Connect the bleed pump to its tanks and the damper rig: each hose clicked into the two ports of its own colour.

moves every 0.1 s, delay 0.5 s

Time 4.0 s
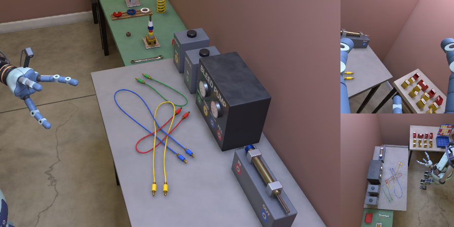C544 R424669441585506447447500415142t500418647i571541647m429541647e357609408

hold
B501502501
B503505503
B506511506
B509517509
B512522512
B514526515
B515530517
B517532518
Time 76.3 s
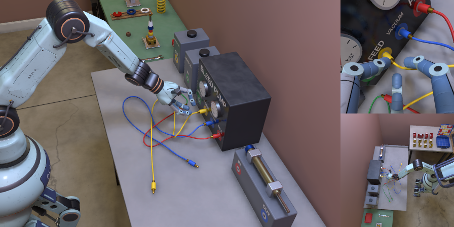C544 R524747510577564493437572470025t500479646i518510647m482510647e430636487

R488499478504519499500
R489500479504518500500
R489501479504519500500
R489501479504519499500
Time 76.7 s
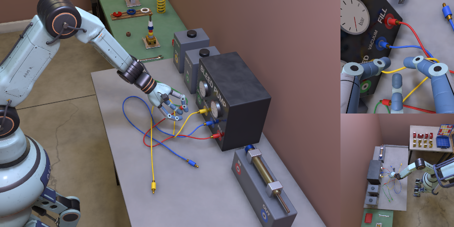C544 R516744500573565479433574494025t500479646i518510647m482510647e426632485

R490501480504518499500
R490501480503518499500
R490501480503519499500
R490501480503519499500
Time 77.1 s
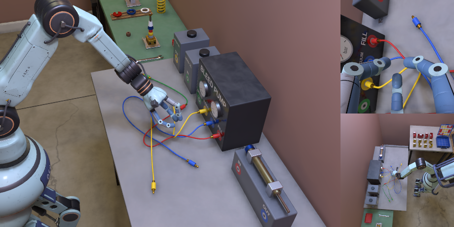C544 R510744490566566465435574518025t500479646i518510647m482510647e425631484

R490501480503518498500
R490502480503518498500
R491502480503519499500
R491502479502519499500
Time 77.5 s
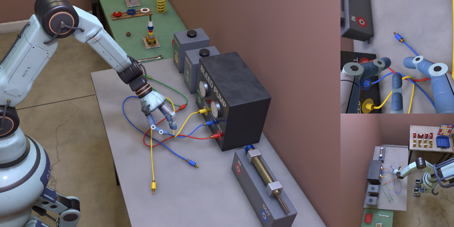C544 R505744480556568452444574539025t500479646i518510647m482510647e425631483

R490502478502519499500
R490503479502518499500
R490504478502518500500
R490506477501519500500
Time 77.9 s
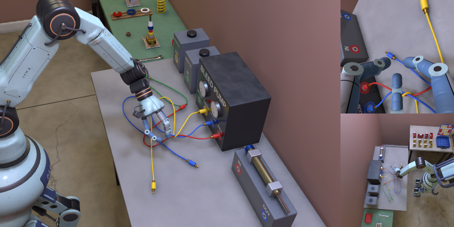C544 R501745471543569441460573556025t500479646i518510647m482510647e427631482

R490508476501518500500
R493513480500515501500
R495518483499511503500
R498517490499506503500
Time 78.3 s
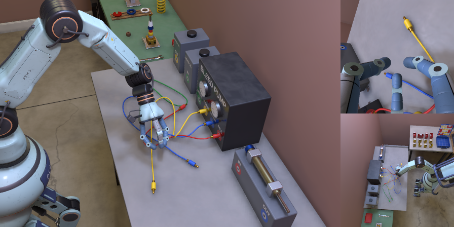C544 R496746462526570434478571567025t500479646i518510647m482510647e429633480

R499513495
R500507498500500501500
hold
hold
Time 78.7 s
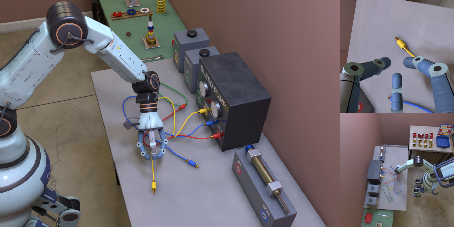C544 R491750452508571430496570571025t500479646i518510647m482510647e434636477

hold
R501501495500501500500
R501504489
R502507481500502500500
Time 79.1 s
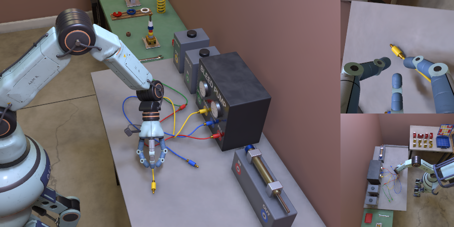C544 R490755449502571430498571571025t500479646i518510647m482510647e438640477

R503510476
R503515477500502500500
R502517482
R501517490
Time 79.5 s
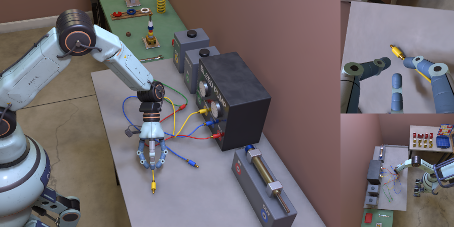C544 R490756447501571430498570571025t500479646i518510647m482510647e438640476

R500515496
R500511499
R500507500
hold
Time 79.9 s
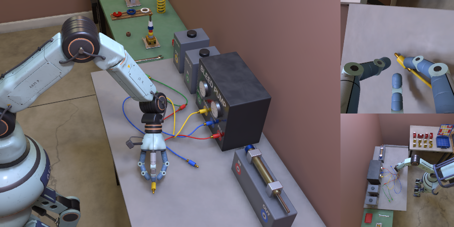C544 R491761438499571430500570571025t500479646i518510647m482510647e442643472

R500502500
Rm500503500
Ri500503500
Rt500503500i491497500m510496500
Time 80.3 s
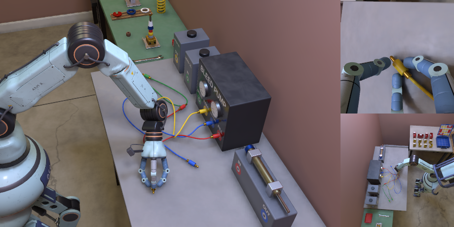C544 R491767436499571429500571571024t500479646i518509647m483509647e445647471

Ri479490491m521490491
Ri482491492m518491492
Ri484496492m516496492
Rt500501500i485500493m515500493
Rt500502500
Rt500503500i485499493m515499493
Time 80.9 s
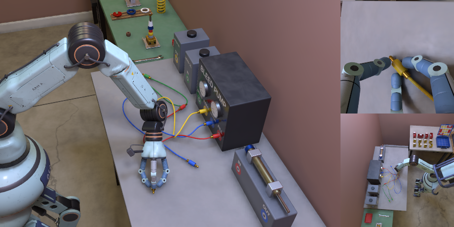C544 R491767436500571430500570571021t500480646i516507646m484507646e445648471

hold
hold
hold
R500493500500500499500
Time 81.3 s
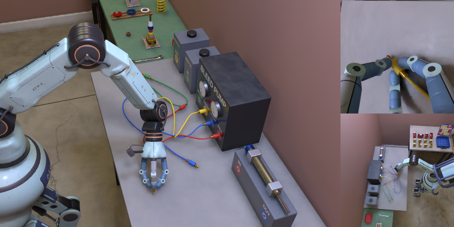C544 R491767436499571430500570571014t500482647i513503646m487502646e445648471

R500484501501499498500
R499472507501497497500
R498466515502494497500
R497470528502489499500
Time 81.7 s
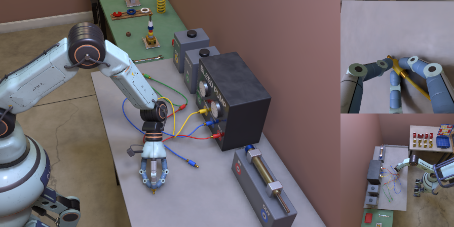C544 R491767436500571430500570571013t500484647i513504646m487503646e445648471

R496479540502484501500
R497487546502482502500
R497492546502482503500
R497495544501483503500
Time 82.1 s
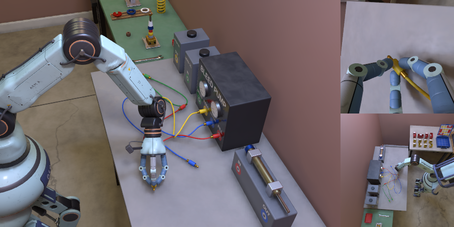C544 R492761437503572430500570572013t500484647i513504646m487503646e441642471

R497497544501482503500
R497498544502482504500
R498498544502482503500
R498498543501482503500
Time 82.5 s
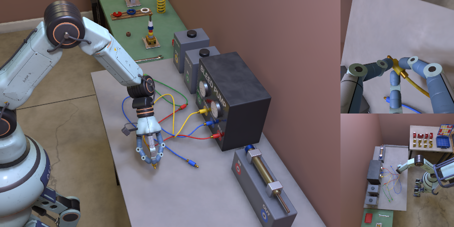C544 R491751453518574435485567572013t500484647i513504646m487503646e431633476

R497499543501482503500
R497499543501482502500
R498499544501482502500
R498499544501482502500
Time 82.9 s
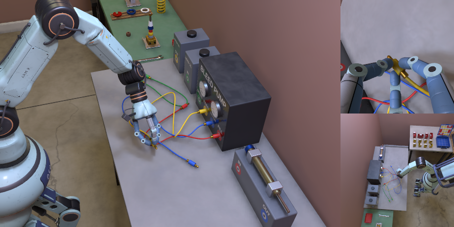C544 R490749473530576443463565566013t500484647i513504646m487503646e425630482

R498500545501482502500
R498500546500482501500
R497500546500481501500
R497500547500481501500
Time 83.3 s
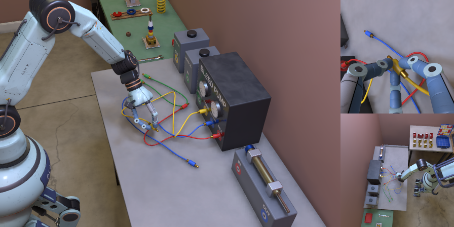C544 R489749492541578453444562554013t500484647i513504646m487503646e421629488

R498500548500482501500
R499501549501482500500
R498501550501482499500
R498501550501482499500
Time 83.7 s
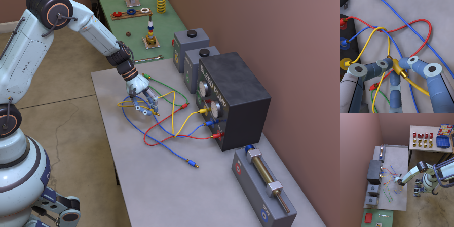C544 R489748512550579466430560537013t500484647i513504646m487503646e418630493

R499500552501483499500
R500501551501484498500
R500501551501484497500
R500502552501485497500
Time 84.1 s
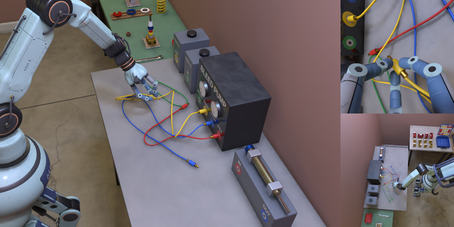C544 R488749533557580480421560516013t500484647i513504646m487503646e417632499

R501502551501486497500
R503502552502487497500
R504503551503488496500
R508505550503490495500
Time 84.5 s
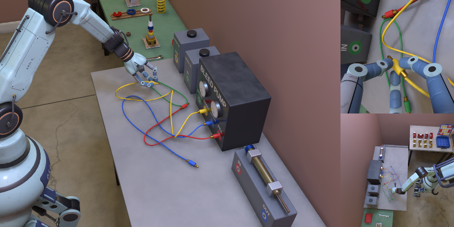C544 R488749556561579496421561497013t500484647i513504646m487503646e416636507

R513507547504492495500
R520510536505496496500
R524512523504500497500
R521510512503502497500
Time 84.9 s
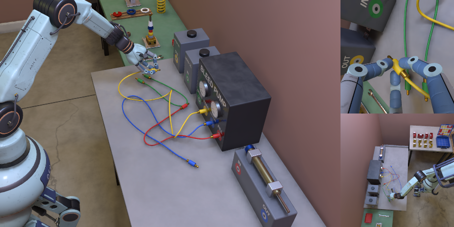C544 R489750579563577510426564481013t500484647i513504646m487503646e416643515

R514506505
R507502501502501499500
hold
hold
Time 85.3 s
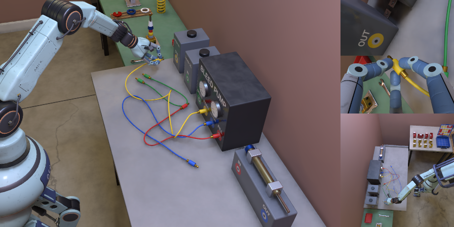C544 R494753598566572520432569476013t500484647i513504646m487503646e418655523

hold
Rt500499500i489498497m511498497
Rt500498499i480493489m520494489
Rt500497499
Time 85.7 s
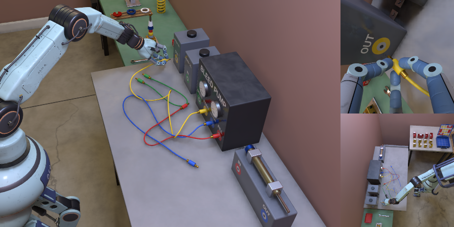C544 R500756602569570521433572479013t500484647i513504646m487503646e420662526

Rt500499500i480495489
Rt500501500i480498490m519496490
Rt500503500
Rt500505500
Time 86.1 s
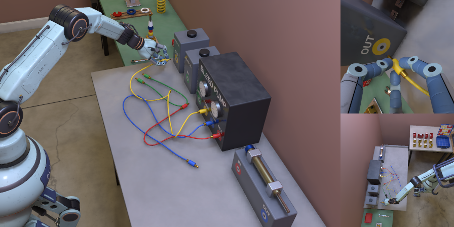C544 R500756602569569521434572480014t500483647i513504647m487503647e421662526

hold
hold
Rt500499499
Rt500499498
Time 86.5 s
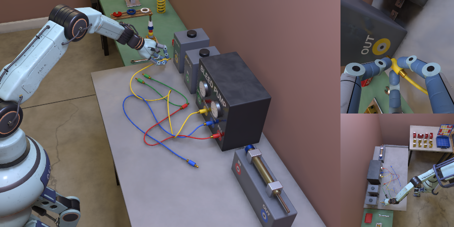C544 R500756602569569521434572480014t500482647i513501646m487502646e421662526

Rt500498497
Rt500500498
hold
R501500501t500501501
